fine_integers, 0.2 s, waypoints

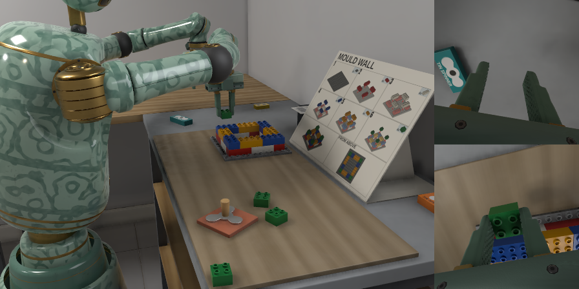R 548 97 82, 1 0 -100, 100 -10 1, 30. L 561 367 115, 0 -1 -100, 99 -14 1, 41. Base. Camera 63 -1149 459, 32 88 -34, 93 -35 -3
54828,9740,8249,23233,21026,38,3045,56057,36683,11483,23599,20588,-47,4147,0,0,0

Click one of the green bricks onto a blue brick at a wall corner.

52806,6224,9484,23557,20765,-138,146,56078,36642,11489,23607,20595,-33,4147,-17,3,0
